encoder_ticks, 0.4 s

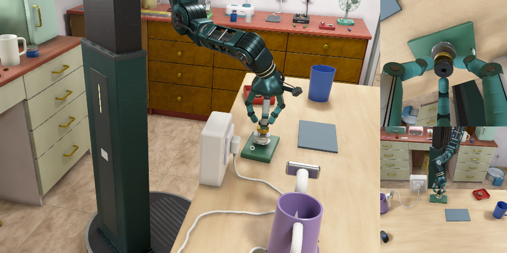R joints 90 17 75 38 -81 104, 148 -417 98, 0 0 -100, -96 29 0, 36, tips 0 -26 153, 23 13 153, -23 13 152. Torso joints 817. Base. Camera -716 -1134 638, 56 69 -46, 78 -62 2
3070,2244,2896,2484,1128,3235,36,0,-26,153,23,13,153,-23,13,152,817,0,0,2048

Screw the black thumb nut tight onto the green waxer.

3058,2385,2667,2432,851,2732,36,0,-26,153,23,13,153,-22,13,152,817,0,0,2048
